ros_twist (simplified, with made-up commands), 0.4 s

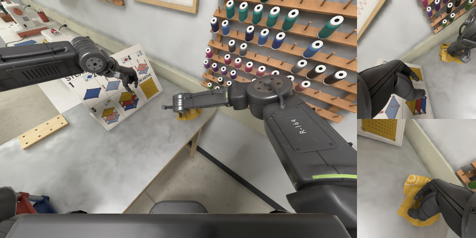R 591 -17 18, -1 0 -100, 98 -21 -1, 14, tips 13 20 104, 13 58 105, 5 37 62, -9 34 55, -18 33 50. L 561 194 222, 0 0 -100, -91 42 0, 14, tips 13 -21 105, 13 -58 106, 5 -36 62, -8 -34 56, -18 -33 50. Base. Head 0 52. Camera 130 1 563, 61 0 -79, 0 -100 0

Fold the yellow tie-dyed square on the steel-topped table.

right_twist: {linear: {x: 0.000, y: -0.001, z: -0.003}, angular: {x: 0.00, y: 0.00, z: 0.00}}
right_gripper: {position: 0.015}
right_thumb: {thumb_x: 0.000, thumb_y: 0.000, thumb_z: 0.000}
right_index: {index_x: 0.000, index_y: 0.000, index_z: 0.000}
right_middle: {middle_x: 0.000, middle_y: 0.000, middle_z: 0.000}
right_ring: {ring_x: 0.000, ring_y: 0.000, ring_z: 0.000}
right_little: {little_x: 0.000, little_y: 0.000, little_z: 0.000}
left_twist: {linear: {x: 0.000, y: 0.000, z: 0.000}, angular: {x: 0.00, y: 0.00, z: 0.00}}
left_gripper: {position: 0.014}
left_thumb: {thumb_x: 0.000, thumb_y: 0.000, thumb_z: 0.000}
left_index: {index_x: 0.000, index_y: 0.000, index_z: 0.000}
left_middle: {middle_x: 0.000, middle_y: 0.000, middle_z: 0.000}
left_ring: {ring_x: 0.000, ring_y: 0.000, ring_z: 0.000}
left_little: {little_x: 0.000, little_y: 0.000, little_z: 0.000}
cmd_vel: {linear: {x: 0.000, y: 0.000}, angular: {z: 0.000}}
head: {pan: 0.00, tilt: 0.00}
